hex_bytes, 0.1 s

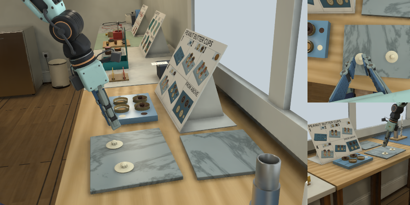R -137 346 785, 27 95 14, 47 0 -88, 24. Camera 436, -2 36 93, 100 5 0

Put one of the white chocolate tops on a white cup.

800800800800800800D39
